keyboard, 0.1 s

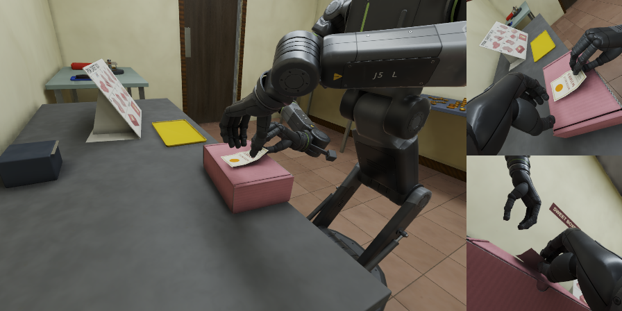R 84 262 599, -84 42 -35, -38 -91 -17, 0, tips 15 43 123, 21 53 125, 4 52 125, -12 48 121, -27 50 109. L 43 205 482, -5 99 9, 51 11 -85, 30, tips 15 -24 124, 21 -70 125, 4 -69 125, -12 -70 122, -27 -72 109. Base. Camera 1143, 2 43 90, 100 -5 0

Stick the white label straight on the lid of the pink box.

L> x1
